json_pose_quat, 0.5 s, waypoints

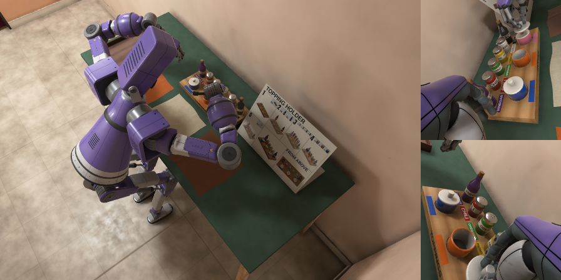R 461 -115 131, 0 -1 -100, 76 65 0, 6, tips 15 36 125, 24 57 125, 6 56 126, -10 43 56. L 453 239 148, 0 0 -100, -61 80 0, 52, tips 15 -13 124, 24 -80 125, 6 -80 126, -10 -40 66. Base. Camera -140 -892 1367, 31 42 -85, 80 -60 -1
{"right": {"position": [0.461, -0.115, 0.131], "rotation": [0.004, 0.418, 0.909, -0.002], "gripper": 0.006, "thumb": [0.015, 0.036, 0.125], "index": [0.024, 0.057, 0.125], "middle": [0.006, 0.056, 0.126], "ring": [-0.010, 0.043, 0.056]}, "left": {"position": [0.453, 0.239, 0.148], "rotation": [0.001, -0.320, 0.948, -0.002], "gripper": 0.052, "thumb": [0.015, -0.013, 0.124], "index": [0.024, -0.080, 0.125], "middle": [0.006, -0.080, 0.126], "ring": [-0.010, -0.040, 0.066]}, "base": [0.000, 0.000, 0.000]}

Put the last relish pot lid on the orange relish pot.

{"right": {"position": [0.477, -0.046, 0.121], "rotation": [0.005, 0.368, 0.930, 0.003], "gripper": 0.000, "thumb": [0.014, 0.051, 0.120], "index": [0.023, 0.050, 0.122], "middle": [0.006, 0.049, 0.123], "ring": [-0.010, 0.042, 0.056]}, "left": {"rotation": [0.001, -0.319, 0.948, -0.002], "thumb": [0.015, -0.014, 0.124], "index": [0.024, -0.081, 0.125], "middle": [0.006, -0.081, 0.126]}}
